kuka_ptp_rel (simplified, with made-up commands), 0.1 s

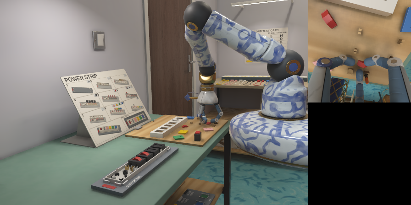R joints -30 56 -67 130 74 53 20, 375 -145 17, 0 1 -100, -29 -96 -1, 25, tips 0 -20 133, 17 10 133, -18 10 132. Torso joints 499. Base. Camera 10 1021 348, 47 -86 -19, -88 -47 -4

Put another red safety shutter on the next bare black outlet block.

PTP_REL {A1 0.11, A2 0.08, A3 0.22, A4 -0.02, A5 0.13, A6 -0.10, A7 -0.31}
GRIP(20.1)
SET_thumb({thumb_x 0.0, thumb_y 0.9, thumb_z -0.5})
SET_index({index_x -1.0, index_y -0.4, index_z -0.5})
SET_middle({middle_x 1.1, middle_y -0.5, middle_z -0.6})
